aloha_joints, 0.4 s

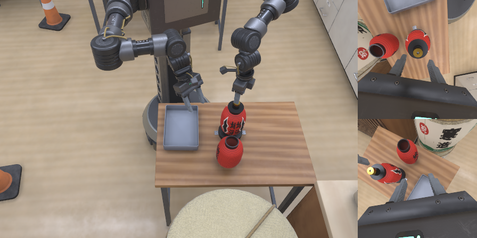R joints 97 28 -93 117 -76 -22 -23, 556 -129 1053, 47 18 -86, 35 -94 0, 56. L joints 108 4 -115 81 -70 21 -153, 569 68 1036, 0 0 -100, -64 77 0, 56. Torso joints 787. Base. Camera 1258 -458 2032, -55 20 -81, 36 93 -1
[1.892, 0.075, -2.001, 1.421, -1.217, 0.372, -2.674, 0.51, 1.697, 0.494, -1.618, 2.050, -1.328, -0.382, -0.404, 0.51, 0.787, 0.000, 0.000, 0.000]

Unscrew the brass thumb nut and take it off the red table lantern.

[1.854, 0.061, -2.031, 1.423, -1.175, 0.348, -2.769, 0.38, 1.696, 0.495, -1.618, 2.050, -1.327, -0.382, -0.406, 0.51, 0.787, 0.000, 0.000, 0.000]
